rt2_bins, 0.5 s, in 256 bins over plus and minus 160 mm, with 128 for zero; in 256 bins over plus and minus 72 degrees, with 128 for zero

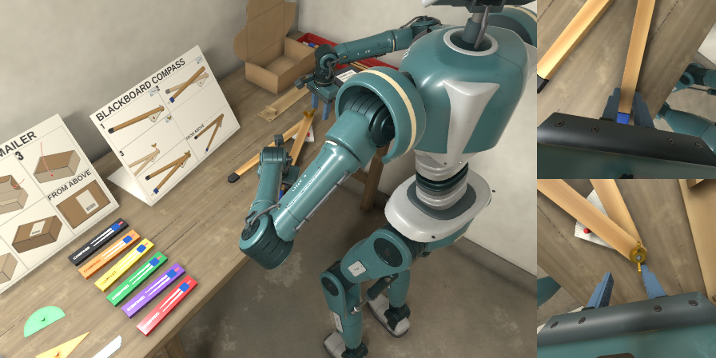R 470 -54 48, -1 1 -100, 100 -5 -1, 49. L 305 234 26, 26 -35 -90, -81 -59 -1, 22. Base. Camera -357 776 976, 54 -40 -74, -59 -80 0

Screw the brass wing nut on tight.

0 115 159 128 129 128 145 144 128 128 128 128 128 128 255 128 128 128
